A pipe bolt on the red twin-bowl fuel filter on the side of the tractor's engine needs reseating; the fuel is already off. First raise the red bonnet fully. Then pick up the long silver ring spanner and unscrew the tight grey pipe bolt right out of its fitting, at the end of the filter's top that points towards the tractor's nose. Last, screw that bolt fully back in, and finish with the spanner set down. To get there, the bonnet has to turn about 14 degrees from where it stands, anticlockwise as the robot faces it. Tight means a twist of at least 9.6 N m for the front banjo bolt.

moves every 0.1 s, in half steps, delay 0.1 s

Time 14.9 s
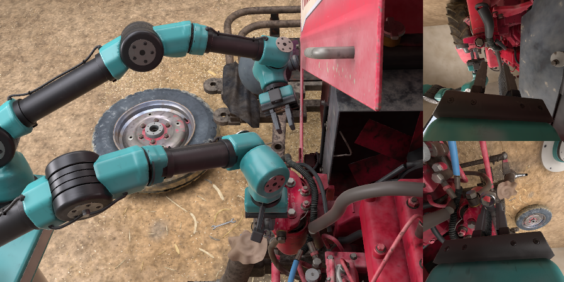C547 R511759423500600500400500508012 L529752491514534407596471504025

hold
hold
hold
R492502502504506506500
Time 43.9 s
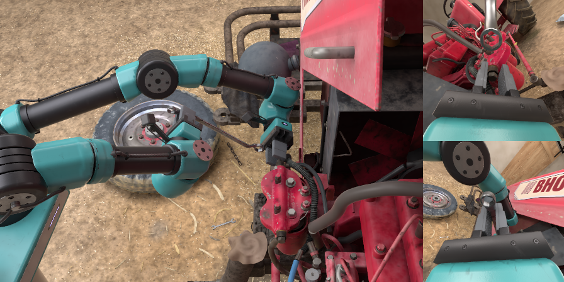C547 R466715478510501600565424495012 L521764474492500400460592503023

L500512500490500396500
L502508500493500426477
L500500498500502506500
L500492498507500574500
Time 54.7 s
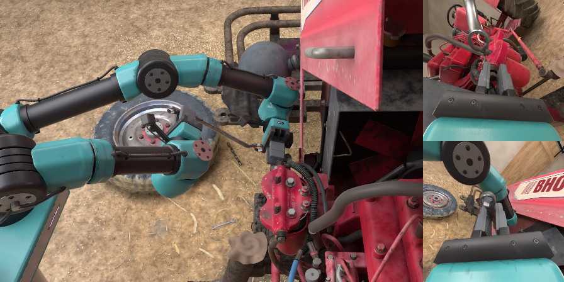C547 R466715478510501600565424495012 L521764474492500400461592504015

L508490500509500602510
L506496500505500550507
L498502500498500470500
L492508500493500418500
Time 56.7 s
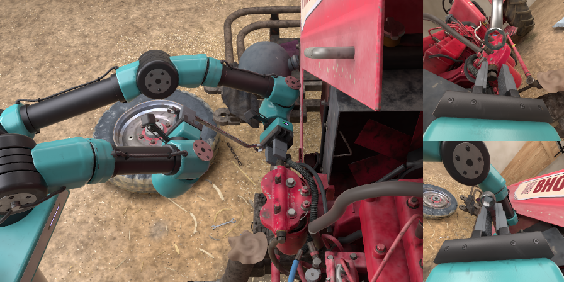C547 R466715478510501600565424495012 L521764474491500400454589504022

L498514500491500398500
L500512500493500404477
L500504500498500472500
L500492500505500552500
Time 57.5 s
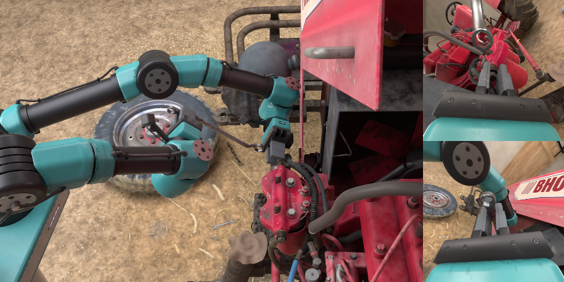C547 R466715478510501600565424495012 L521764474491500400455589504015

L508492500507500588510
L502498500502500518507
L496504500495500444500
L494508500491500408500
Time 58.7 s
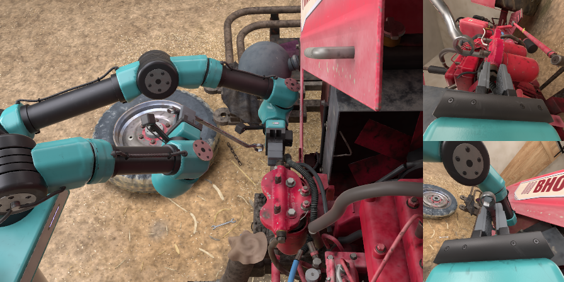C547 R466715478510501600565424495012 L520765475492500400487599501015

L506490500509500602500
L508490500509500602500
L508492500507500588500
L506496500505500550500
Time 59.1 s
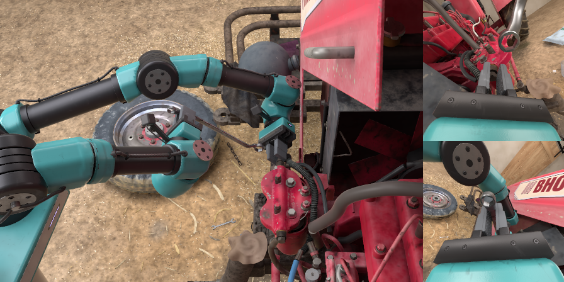C547 R466715478510501600565424495012 L522763474491500400422563507015

L502498500
hold
hold
L496502500497500458510
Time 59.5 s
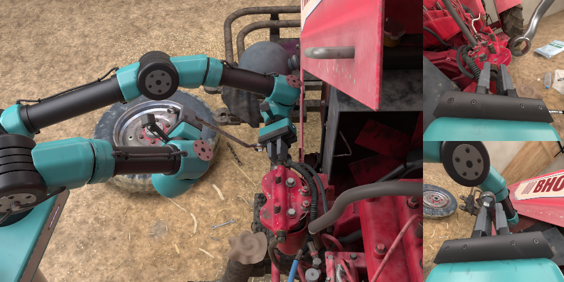C547 R466715478510501600565424495012 L522762474491500400415551507015

L494506500493500418507
L494510502491500402500
L494512502491500400500
L496512500491500398500
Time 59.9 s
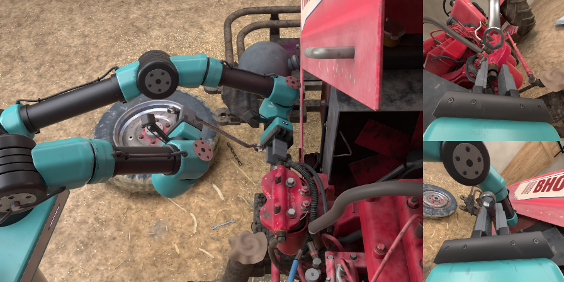C547 R466715478510501600565424495012 L521764475491500400457590504022

L498512500490500396500
L500510500493500414477
L500500500500500488500
L500494500507500564500
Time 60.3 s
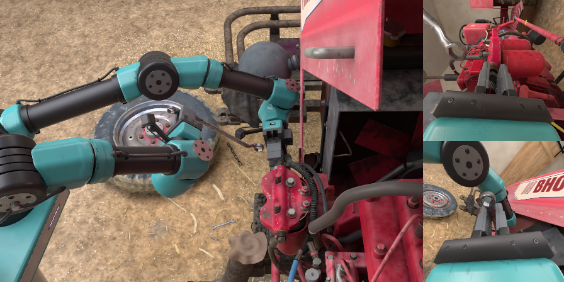C547 R466715478510501600565424495012 L521766475491500400519598498016

L500490500509500598500
L502488500510500604500
L506490500509500602500
L508490498509500600500
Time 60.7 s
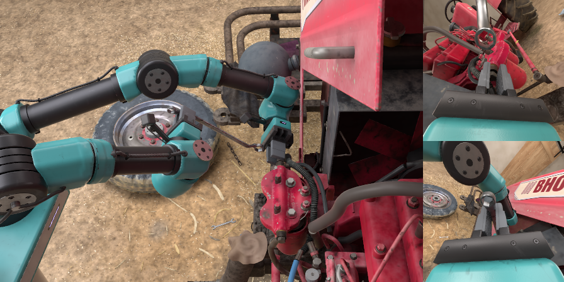C547 R466715478510501600565424495012 L521764475491500400450587504015

L506494498507500576510
L500500500500500502507
L494504500493500432500
L494508500491498402500
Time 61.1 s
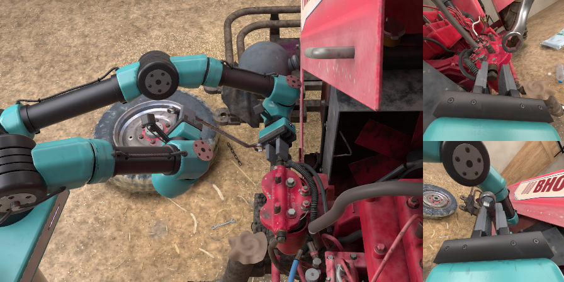C547 R466715478510501600565424495012 L521763475491500400429571506022

L496510500491498400500
L496512502493500398500
L498512502492500394500
L500508500493500426477
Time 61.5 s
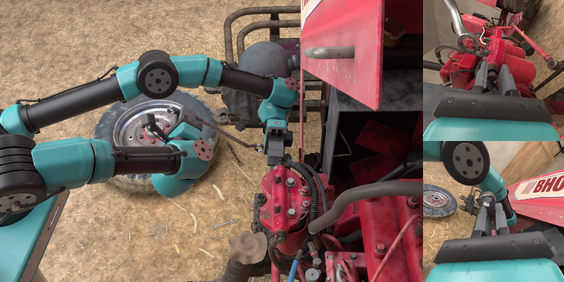C547 R466715478510501600565424495012 L520765475492500400498600500022

L500500500500500506500
L500492500507500574500
L502488500509500598500
L504488500509500602500
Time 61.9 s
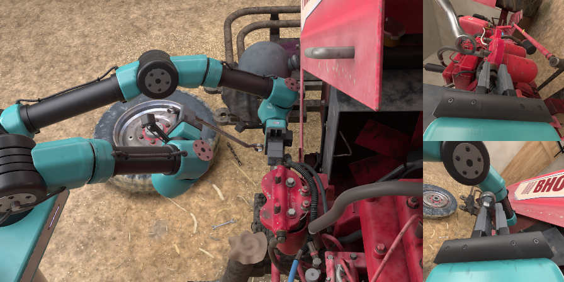C547 R466715478510501600565424495012 L520765475492500400484599501015

L506490500509500602500
L508490500509500602500
L506494500505500564510
L500502500498500484507
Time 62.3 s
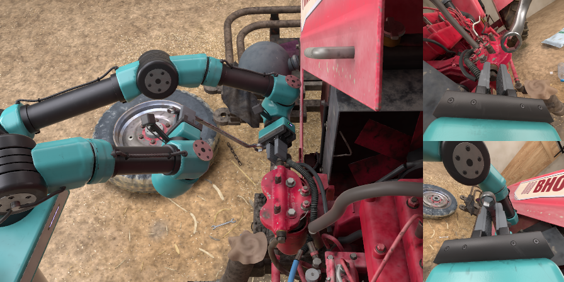C547 R466715478510501600565424495012 L522763475492500400421561507016

L494506500493500424500
L492510500493500402500
L494512500491500398500
L498512500490500396500
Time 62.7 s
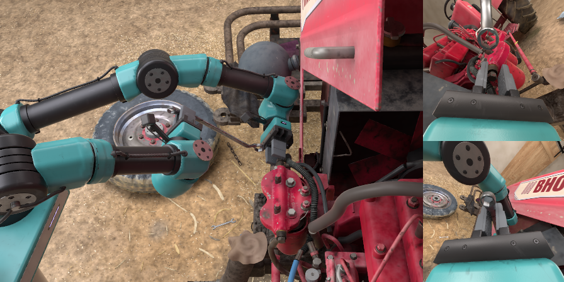C547 R466715478510501600565424495012 L521764475492500400464593503022

L500512500490500396500
L500506500495500442477
L500498500502500524500
L500490500507500582500
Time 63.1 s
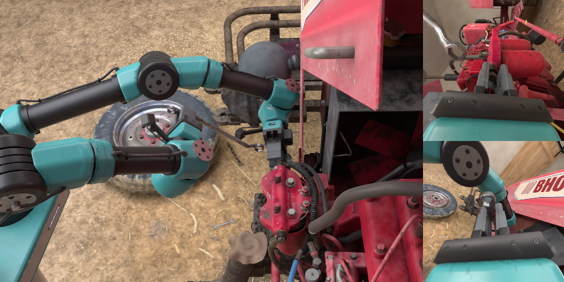C547 R466715478510501600565424495012 L520766475492500400515599499016

L502488500509500602500
L504488500509500602500
L506490500509500600500
L508490500509500600510
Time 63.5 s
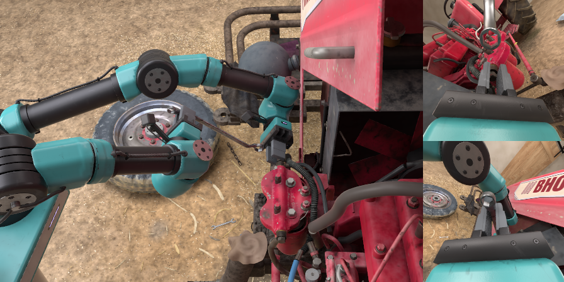C547 R466715478510501600565424495012 L521763475492500400444583505015

L504496500505500548507
L498502500498500468500
L494508500493500418500
L494510502491500400500
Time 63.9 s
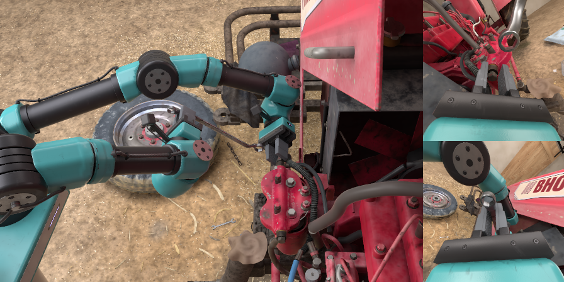C547 R466715478510501600565424495012 L521763475492500400435575506022

L494512502491500398500
L498512500490500396500
L500512500491500398477
L500506500497500454500
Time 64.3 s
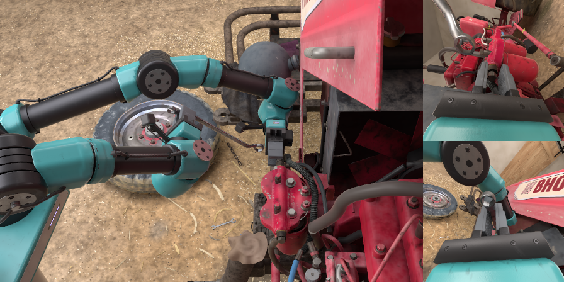C547 R466715478510501600565424495012 L521766475492500400506600499022

L500494500505500540500
L500490500507500590500
L502488500509500602500
L504488500509500602500
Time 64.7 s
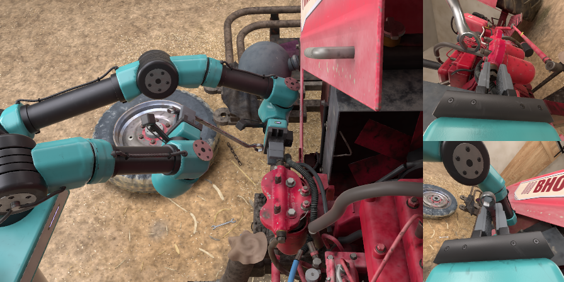C547 R466715478510501600565424495012 L521764475492500400476597502015

L506490500509500602500
L508492500507500594510
L504496500502500534507
L496504500497500456500
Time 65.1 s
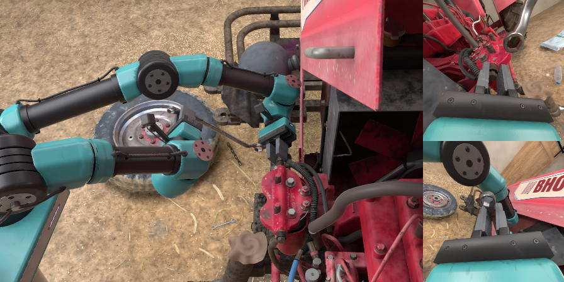C547 R466715478510501600565424495012 L522763475492500400420559507022

L492508500493500412500
L494510500491500400500
L496510500490500396500
L498512500490500396500
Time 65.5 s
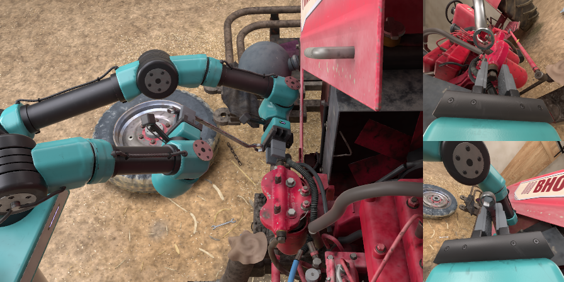C547 R466715478510501600565424495012 L521764475492500400471596502022

L500512500491500404477
L500504500498500472500
L500494500505500554500
L500490500509500596500
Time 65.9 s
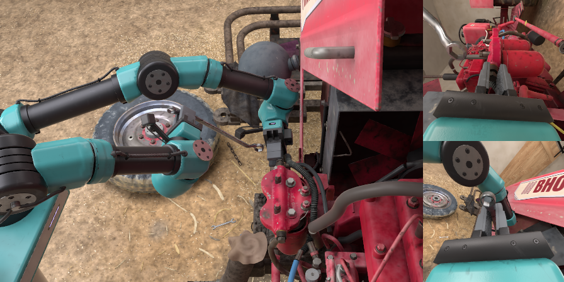C547 R466715478510501600565424495012 L520766475492500400509600499016

L502488500509500602500
L506490500509500602500
L508490500509500602500
L508492500507500588510
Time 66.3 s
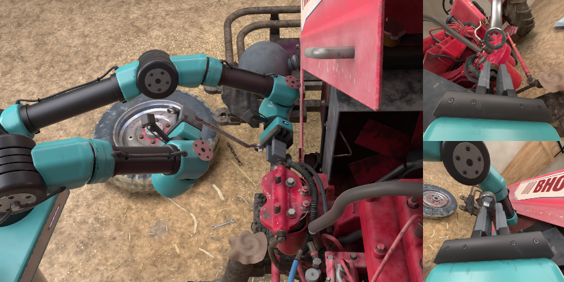C547 R466715478510501600565424495012 L521763475491500400438578505015

L502498500502500516507
L496504500495500442500
L492508500491500406500
L494512502491500400500
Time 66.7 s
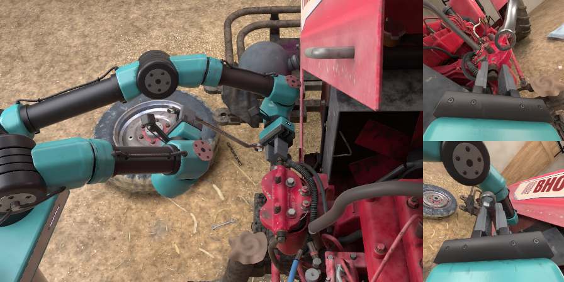C547 R466715478510501600565424495012 L521763475491500400441580505022

L496512500491500398500
L498512500490500396500
L500510500493500414477
L500502502500500490500
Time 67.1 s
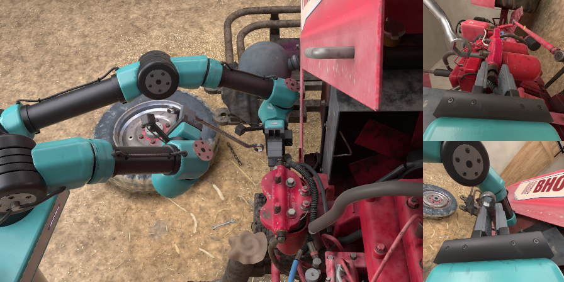C547 R466715478510501600565424495012 L520766475491500400512599499022

L500492500507500564500
L502490500509500598500
L504488500510500604500
L506490500509500602500
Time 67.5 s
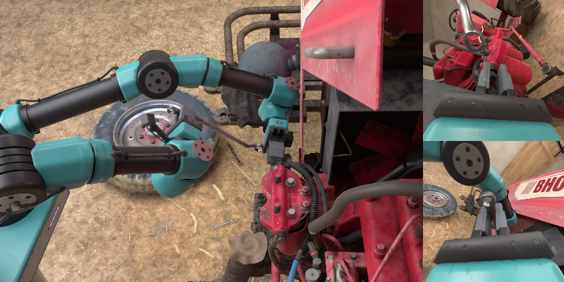C547 R466715478510501600565424495012 L521764475491500400468595503015

L508490500509500602500
L508492500509500590500
L506496500505500550500
hold
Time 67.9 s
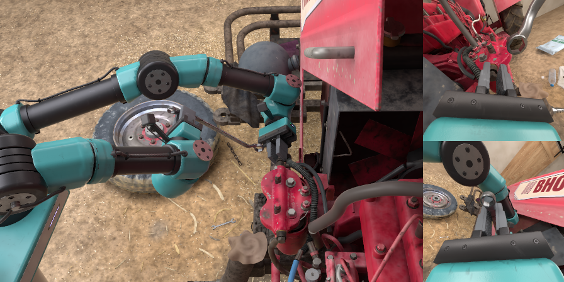C547 R466715478510501600565424495012 L522762475491500400416553507015

hold
L498504500497498458510
L494506500493498418507
L492508500491500400500
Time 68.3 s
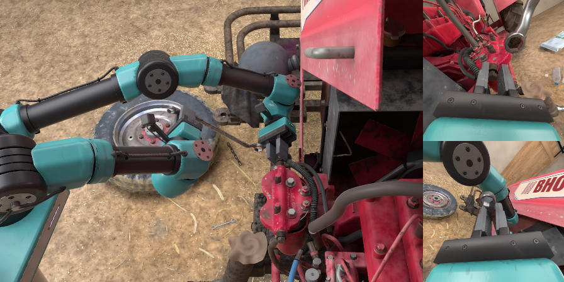C547 R466715478510501600565424495012 L522763475492500400427568506024

L494510500491500398500
L496512502491500398500
L498512502492500396500
L500510500493500414477
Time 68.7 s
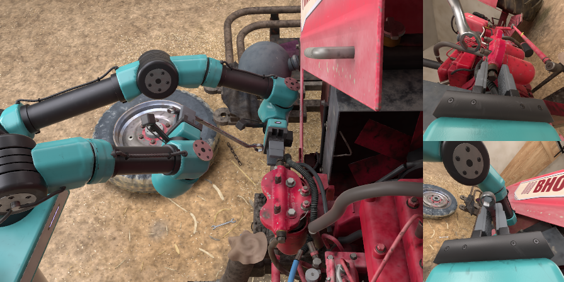C547 R466715478510501600565424495012 L520765475492500400494600500022

L500502500500500490500
L500492500507500564500
L502490500509500598500
L504488500509500602500
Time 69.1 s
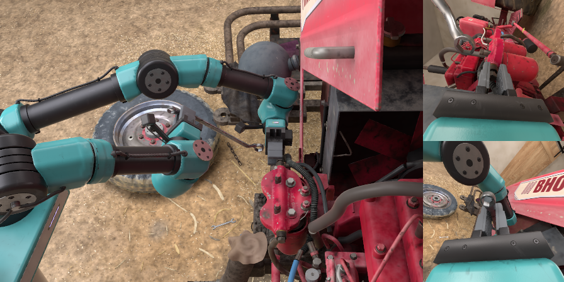C547 R466715478510501600565424495012 L520765475492500400487599501015

L506490500509500602500
L508490498509500602500
L508494498507500578510
L500500500500500502507
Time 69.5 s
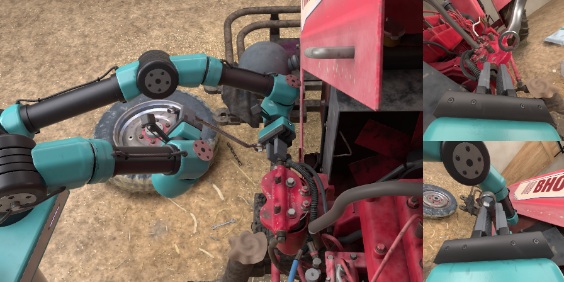C547 R466715478510501600565424495012 L522763475491500400423563507015

L494506500493500432500
L494508500491500404500
L496510500491500398500
L496512500490500396500
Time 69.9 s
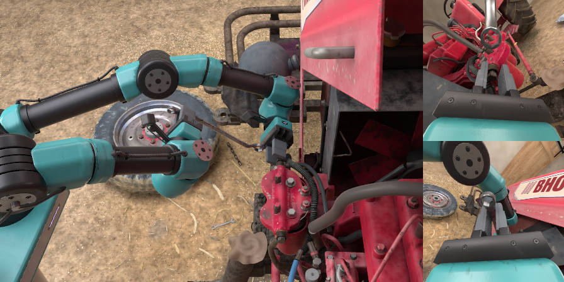C547 R466715478510501600565424495012 L521764475492500400460591503022

L498514500490500394500
L500508500493500426477
L500498502500500506500
L500492502507500574500
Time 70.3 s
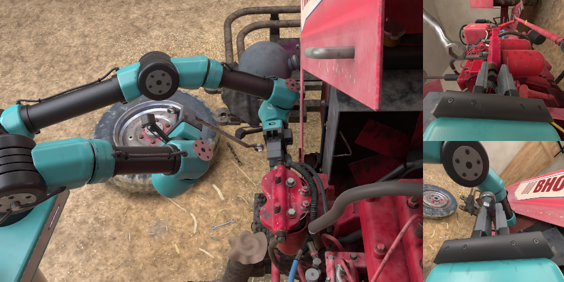C547 R466715478510501600565424495012 L521766475492500400517599498017

L502488500509500600500
L504488500509500602500
L506490500509500602500
L508490500509500600500
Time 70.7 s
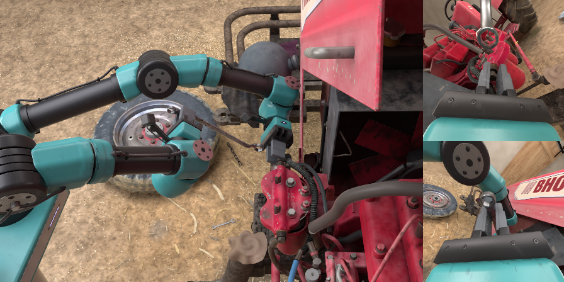C547 R466715478510501600565424495012 L521764475492500400447585504015

L506494500507500564510
L500500500500500486507
L494506500493500424500
L492510500491500402500
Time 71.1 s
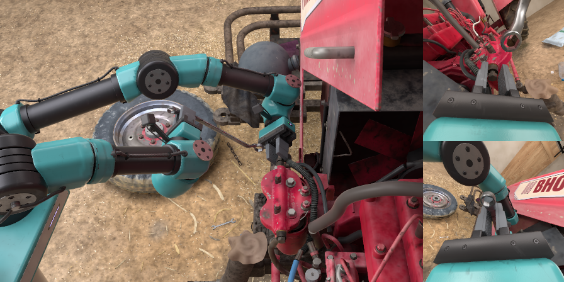C547 R466715478510501600565424495012 L522763475492500400432573506022

L494512502491500398500
L498512502491500398500
L500512500490500396500
L500506498495500440477
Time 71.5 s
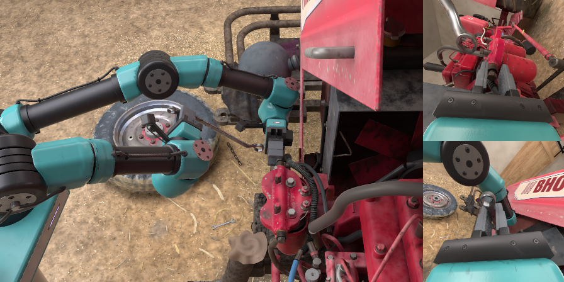C547 R466715478510501600565424495012 L521765475492500400501600500022

L500498500502500522500
L500490500507500582500
L502488500509500600500
L504488500509500602500
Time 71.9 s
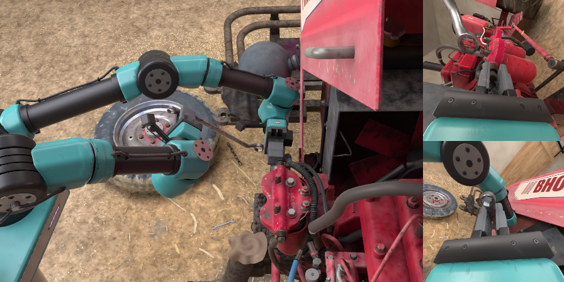C547 R466715478510501600565424495012 L521765475492500400480598501015

L506490500509500602500
L508490500509500602510
L504496500505500550507
L498502500498500468500
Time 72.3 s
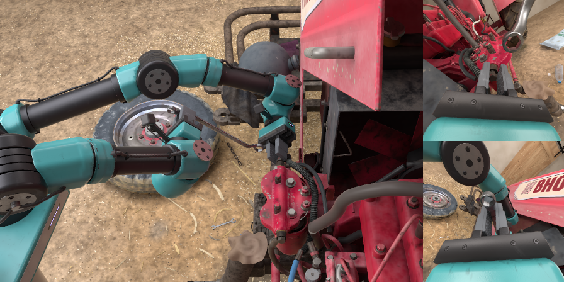C547 R466715478510501600565424495012 L522763475492500400420560507022

L494508500493500418500
L494510502491500400500
L494512502491500398500
L498512500490500396500
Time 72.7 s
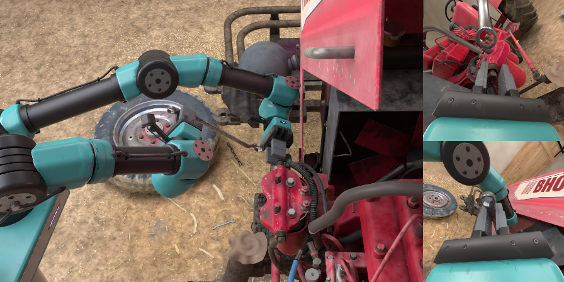C547 R466715478510501600565424495012 L521764475492500400468595503022

L500512500491500398477
L500506500497500456500
L498496500505500540500
L500490500507500590500
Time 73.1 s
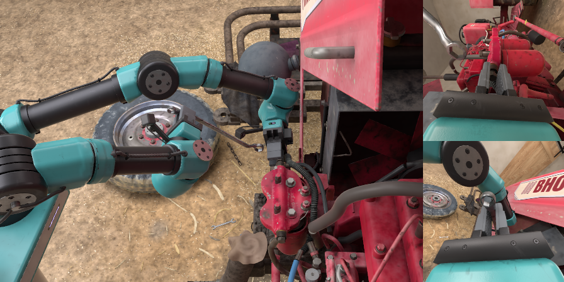C547 R466715478510501600565424495012 L521766475492500400513599499015

L502488500509500602500
L504488500510500604500
L506490500509500602500
L508492500509500596510
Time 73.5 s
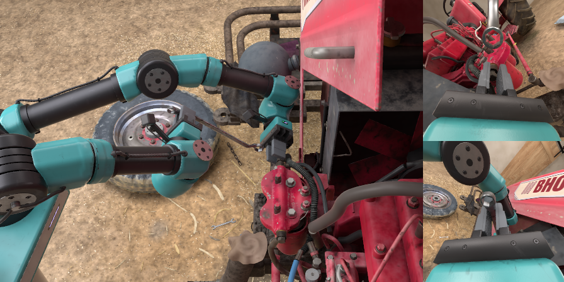C547 R466715478510501600565424495012 L521763475492500400441581505015

L502496500502500534507
L496502500495500454500
L494508500493500410500
L494510500491500400500
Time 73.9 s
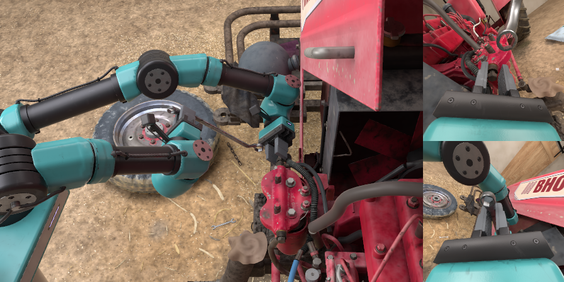C547 R466715478510501600565424495012 L521763475492500400437578505022

L496512500491500398500
L498512500490500396500
L500512500493500404477
L500504502498500472500
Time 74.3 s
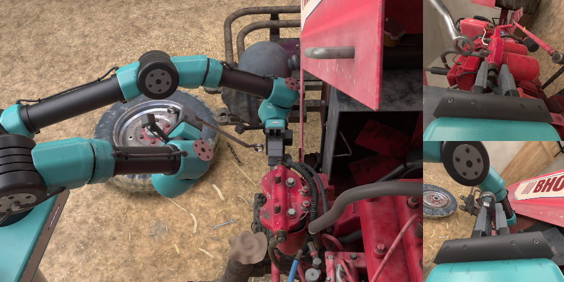C547 R466715478510501600565424495012 L521766475492500400509600499022

L500494502505500552500
L500490500509500594500
L502488500510500604500
L506488500509500602500
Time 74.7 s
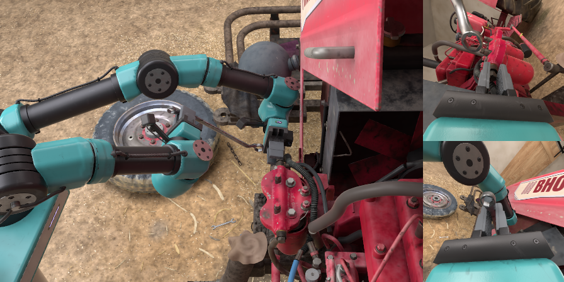C547 R466715478510501600565424495012 L521764475492500400472596503015

L508490500509500602500
L508492500507500588510
L502498500502500518507
L496504500495498442500
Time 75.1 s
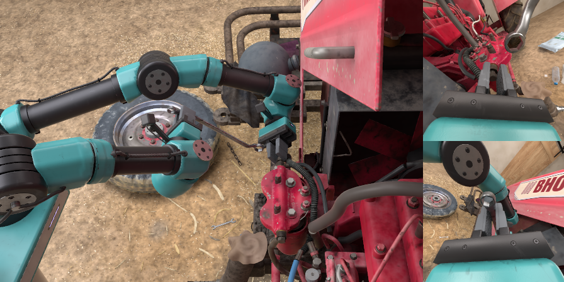C547 R466715478510501600565424495012 L522763475491500400420559507021

L492508500491500406500
L494510502491500398500
L496512500490500396500
L498512500490500396500
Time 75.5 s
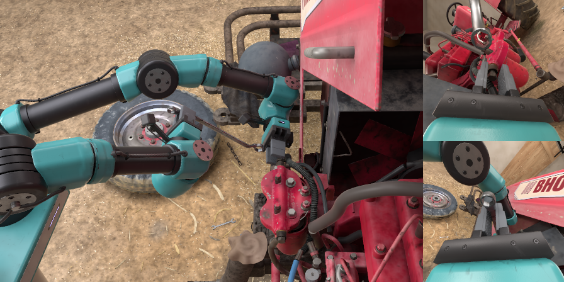C547 R466715478510501600565424495012 L521764475492500400475597502022

L500510500493500414477
L500502502500500490500
L500494500507500564500
L502490500509500598500
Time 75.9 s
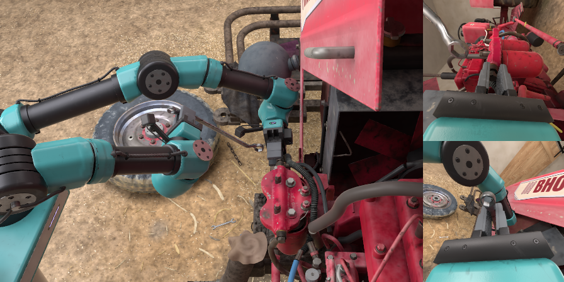C547 R466715478510501600565424495012 L520765475492500400506600500016

L504488500509500602500
L506490500509500602500
L508490500509500602500
L508492500507500588500
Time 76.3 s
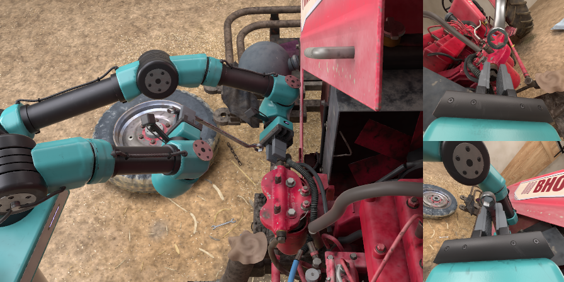C547 R466715478510501600565424495012 L521763475491500400435576506015

L506496500505500550500
hold
hold
L498502500497498458510
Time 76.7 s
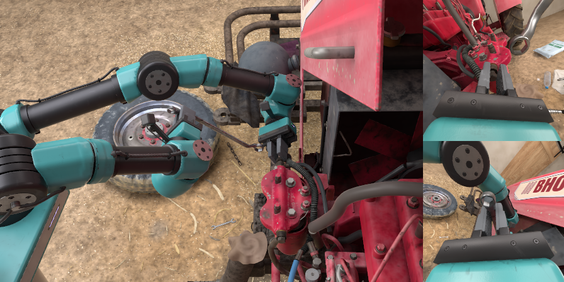C547 R466715478510501600565424495012 L522762475491500400414551507015

L494506500493498418507
L492510502491500400500
L494512502491500398500
L496510500493500398500
